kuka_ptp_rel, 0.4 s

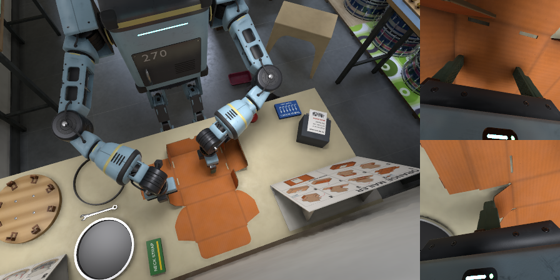R joints 83 25 -90 70 78 -79 47, 542 -173 907, 2 0 -100, 1 100 0, 0. L joints 77 16 -93 83 70 -79 -21, 442 43 855, 0 0 -100, 100 -1 0, 100. Torso joints 514. Base. Camera 787 -59 1873, -39 12 -91, 32 95 -1

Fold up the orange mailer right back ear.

R: PTP_REL {A1 1.14, A2 -4.93, A3 -1.24, A4 -2.19, A5 0.98, A6 -0.11, A7 2.81}
L: PTP_REL {A1 -0.10, A2 -0.12, A3 -0.06, A4 -0.12, A5 -0.01, A6 0.02, A7 0.03}
L: GRIP(99.7)
